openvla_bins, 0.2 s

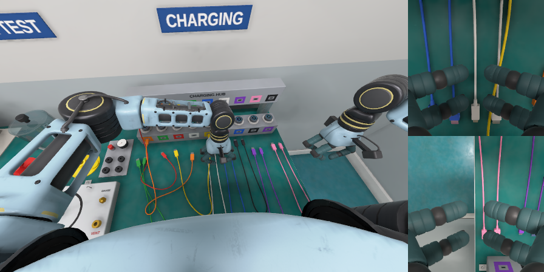R 380 64 446, 2 69 72, -99 9 -5, 14, tips 19 -15 109, 19 15 109, -19 15 109, -19 -15 109. L 52 100 540, 2 73 69, -100 7 -5, 14, tips 19 15 109, 19 -15 109, -19 -15 109, -19 15 109. Base. Head -6 57. Camera 1330, 0 -54 -84

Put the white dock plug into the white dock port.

128 128 128 128 128 128 32 128 128 128 128 128 128 128 128 128 128 128 128 129 128 132 128 124 118 17 128 125 126 128 133 125 128 132 125 128 123 125 128 128 128 128 128
